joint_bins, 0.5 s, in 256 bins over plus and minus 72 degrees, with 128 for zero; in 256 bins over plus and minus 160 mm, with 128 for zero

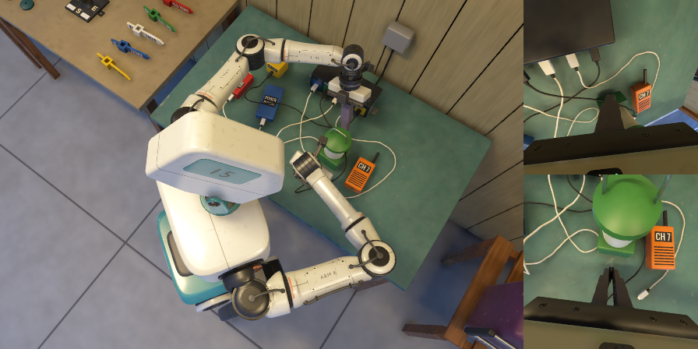R joints 88 8 -95 111 -113 80 75, 386 75 821, 29 17 -94, 51 -86 0, 10. L joints 83 40 -80 73 -72 87 60, 530 172 856, -13 -42 -90, 48 -82 31, 0. Torso joints 276. Base. Camera 80 -297 2095, 10 32 -94, 93 -37 -3

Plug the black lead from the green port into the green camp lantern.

127 125 128 117 128 126 123 0 122 125 126 129 125 122 128 0 128 128 128 128
